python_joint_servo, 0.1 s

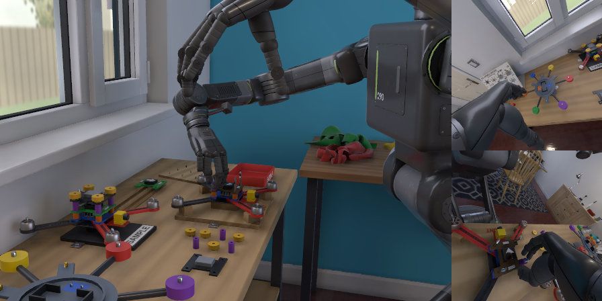R joints 67 42 -71 85 107 -81 -79, 445 -159 842, 0 0 -100, -43 90 0, 26, tips 14 26 125, 24 68 126, 6 68 126, -10 41 66, -21 39 60. L joints 96 75 -59 108 81 -90 30, 450 386 1136, 0 0 -100, -100 0 0, 96, tips 15 12 123, 21 -106 124, 4 -106 125, -13 -107 122, -28 -104 102. Torso joints 277. Camera 509 978 1194, -8 -97 -23, -100 8 2
right.servo_j([1.170, 0.729, -1.244, 1.481, 1.867, -1.406, -1.373])
right.gripper.move(0.026)
right.move_thumb(0.014, 0.026, 0.125)
right.move_index(0.024, 0.068, 0.126)
right.move_middle(0.006, 0.068, 0.126)
right.move_ring(-0.010, 0.041, 0.066)
right.move_little(-0.021, 0.039, 0.060)
left.servo_j([1.673, 1.310, -1.037, 1.877, 1.418, -1.572, 0.528])
left.gripper.move(0.096)
left.move_thumb(0.015, 0.012, 0.123)
left.move_index(0.021, -0.106, 0.124)
left.move_middle(0.004, -0.106, 0.125)
left.move_ring(-0.013, -0.107, 0.122)
left.move_little(-0.028, -0.104, 0.102)
torso.move(0.277)

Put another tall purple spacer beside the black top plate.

right.servo_j([1.170, 0.728, -1.244, 1.480, 1.867, -1.406, -1.374])
right.gripper.move(0.021)
right.move_thumb(0.015, 0.030, 0.125)
right.move_index(0.024, 0.064, 0.126)
right.move_middle(0.006, 0.064, 0.126)
